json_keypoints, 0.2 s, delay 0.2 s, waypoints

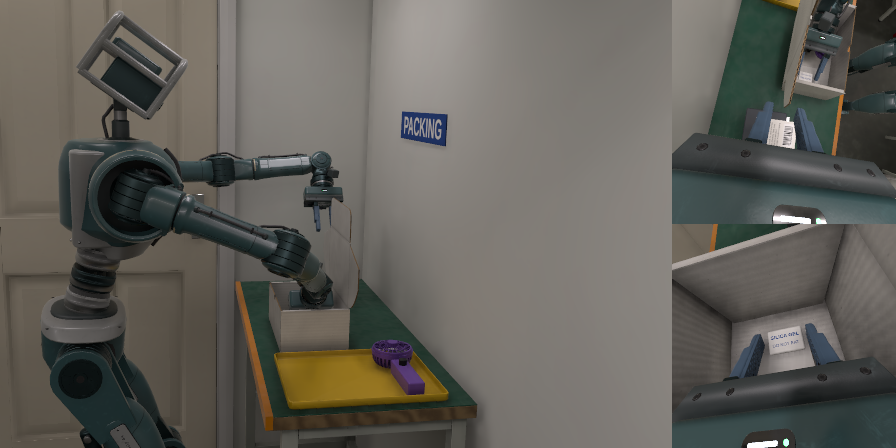R 496 92 27, 10 76 -64, 99 -13 0, 59. L 597 247 239, -9 -56 -82, -99 14 1, 30. Base. Camera -26 -1606 594, 33 93 -17, 94 -33 3
{"right": {"points": [484.2, 0.5, 104.0, 457.4, 97.0, 27.1, 535.3, 86.6, 27.0]}, "left": {"points": [607.6, 314.2, 337.5, 572.2, 250.0, 239.1, 622.2, 243.1, 238.6]}, "base": [0.0, 0.0, 0.000]}

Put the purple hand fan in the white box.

{"right": {"points": [472.7, -27.8, 169.0, 445.5, 69.3, 92.2, 526.3, 57.5, 92.1]}, "left": {"points": [606.9, 313.5, 338.5, 572.0, 249.9, 239.7, 622.0, 243.0, 239.3]}, "base": [-0.5, 0.1, 0.000]}
